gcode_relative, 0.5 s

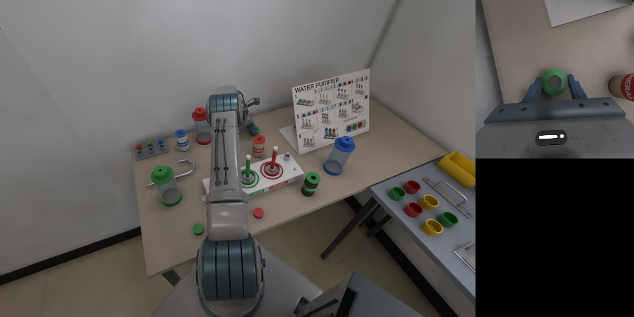R 417 -617 878, -33 -38 -86, -77 64 1, 52. Base. Head -52 49. Camera -29 88 1610, 40 -52 -75, -79 -61 0

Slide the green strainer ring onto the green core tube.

G91 G1 X-19.2 Y30.9 Z80.3 A-0.1 B-0.1 C-10.7 S45.5
